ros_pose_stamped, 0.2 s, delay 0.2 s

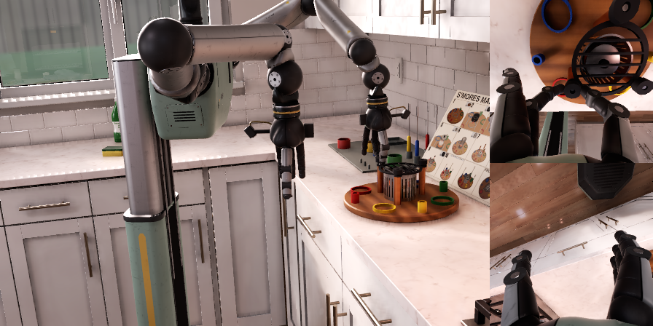R 338 -359 192, 0 0 -100, 0 100 0, 126, tips 0 -75 145, 23 74 147, 0 74 147, -23 74 147. L 564 74 130, 4 -1 -100, 24 -97 2, 22, tips 0 23 145, 23 -87 141, 0 -17 146, -23 -84 142. Base. Camera 455 -1612 573, -16 95 -26, 99 15 -7
right_pose: {position: {x: 0.3382, y: -0.3592, z: 0.1922}, orientation: {x: -0.001, y: -1.000, z: 0.000, w: 0.001}}
right_gripper: {position: 0.1261}
right_thumb: {thumb_x: 0.0000, thumb_y: -0.0753, thumb_z: 0.1451}
right_index: {index_x: 0.0230, index_y: 0.0737, index_z: 0.1467}
right_middle: {middle_x: 0.0000, middle_y: 0.0737, middle_z: 0.1467}
right_ring: {ring_x: -0.0230, ring_y: 0.0737, ring_z: 0.1467}
left_pose: {position: {x: 0.5641, y: 0.0737, z: 0.1300}, orientation: {x: 0.993, y: 0.120, z: 0.019, w: 0.008}}
left_gripper: {position: 0.0223}
left_thumb: {thumb_x: 0.0000, thumb_y: 0.0225, thumb_z: 0.1448}
left_index: {index_x: 0.0230, index_y: -0.0867, index_z: 0.1415}
left_middle: {middle_x: 0.0000, middle_y: -0.0175, middle_z: 0.1460}
left_ring: {ring_x: -0.0230, ring_y: -0.0842, ring_z: 0.1422}
base: {forward: 0.0000, left: 0.0000, turn_left: 0.000}

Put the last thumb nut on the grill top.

right_pose: {position: {x: 0.3382, y: -0.3589, z: 0.1923}, orientation: {x: -0.001, y: -1.000, z: 0.001, w: 0.002}}
right_index: {index_x: 0.0230, index_y: 0.0736, index_z: 0.1468}
right_middle: {middle_x: 0.0000, middle_y: 0.0736, middle_z: 0.1468}
right_ring: {ring_x: -0.0230, ring_y: 0.0736, ring_z: 0.1468}
left_pose: {position: {x: 0.5648, y: 0.0729, z: 0.1303}, orientation: {x: 0.945, y: -0.326, z: 0.018, w: -0.002}}
left_gripper: {position: 0.0072}
left_thumb: {thumb_x: 0.0000, thumb_y: 0.0155, thumb_z: 0.1428}
left_index: {index_x: 0.0230, index_y: -0.0903, index_z: 0.1385}
left_middle: {middle_x: 0.0000, middle_y: -0.0095, middle_z: 0.1441}
left_ring: {ring_x: -0.0230, ring_y: -0.0804, ring_z: 0.1433}
base: {forward: 0.0001, left: 0.0001, turn_left: 0.000}
